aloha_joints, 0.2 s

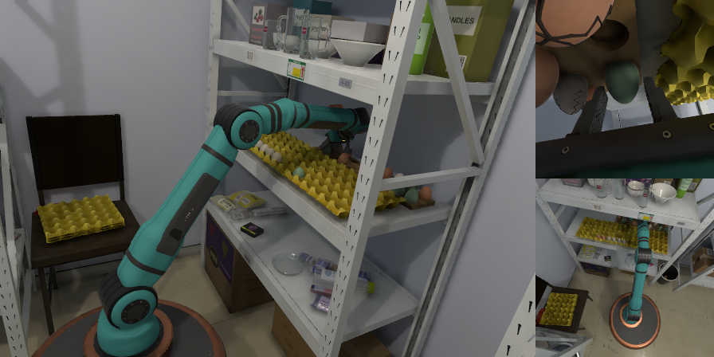R joints 66 30 67 46 79 -89, 572 -774 949, 68 19 -70, -27 96 0, 47. Base. Camera -827 -140 1410, 89 -24 -39, -22 -97 10
[1.157, 0.526, 1.161, 0.798, 1.386, -1.559, 0.43, 0.000, 0.000, 0.000]

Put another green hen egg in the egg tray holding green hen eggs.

[1.157, 0.526, 1.164, 0.797, 1.384, -1.560, 0.40, 0.000, 0.000, 0.000]
